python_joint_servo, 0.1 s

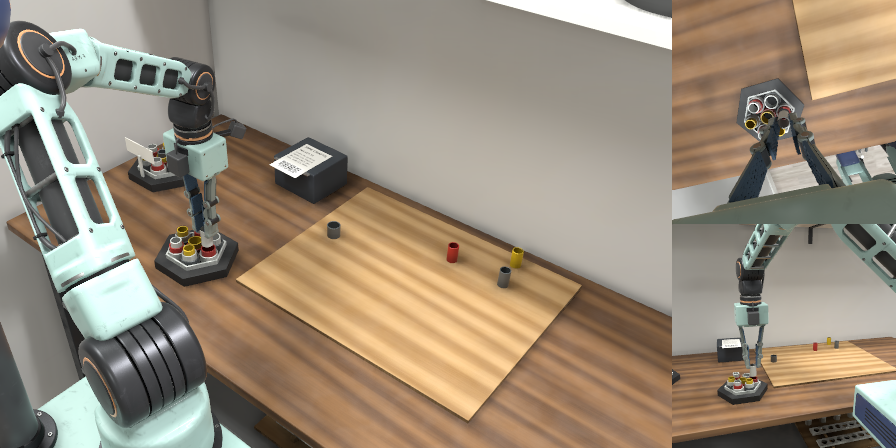R joints -82 44 -56 98 42 61 11, 403 345 107, 0 0 -100, 1 -100 0, 20. Torso joints 298. Base. Camera -261 -518 907, 61 51 -60, 65 -76 1
arm.servo_j([-1.423, 0.774, -0.970, 1.713, 0.725, 1.057, 0.195])
arm.gripper.move(0.020)
torso.move(0.298)
base.move(0.000, 0.000, 0.000)

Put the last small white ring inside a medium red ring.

arm.servo_j([-1.418, 0.780, -0.962, 1.717, 0.731, 1.045, 0.190])
arm.gripper.move(0.015)
